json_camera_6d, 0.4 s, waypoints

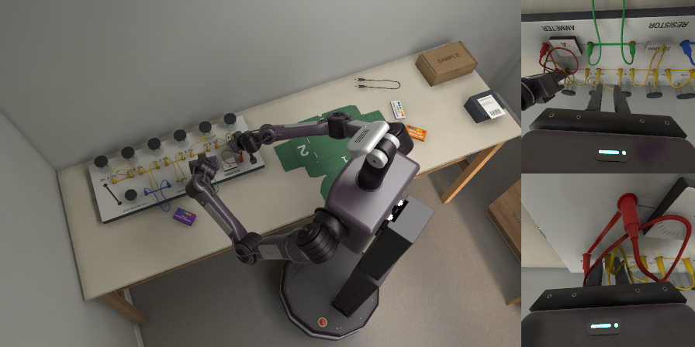R -119 -145 1982, -39 -11 92, -80 54 -27, 20. L -234 -52 1821, -16 -21 97, -97 22 -11, 20. Base. Camera 2612, 0 -45 -89
{"right": {"position": [-0.119, -0.145, 1.982], "rotation": [0.461, 0.836, 0.298, -0.799, 0.537, -0.271], "gripper": 0.020}, "left": {"position": [-0.234, -0.052, 1.821], "rotation": [0.189, 0.953, 0.235, -0.969, 0.221, -0.114], "gripper": 0.020}, "base": [0.000, 0.000, 0.000]}

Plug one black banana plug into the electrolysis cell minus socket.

{"right": {"position": [-0.106, -0.153, 1.931], "rotation": [0.462, 0.836, 0.297, -0.799, 0.538, -0.270], "gripper": 0.020}, "left": {"position": [-0.227, -0.054, 1.824], "rotation": [-0.224, 0.972, 0.071, -0.933, -0.193, -0.305], "gripper": 0.033}, "base": [0.000, 0.000, 0.001]}
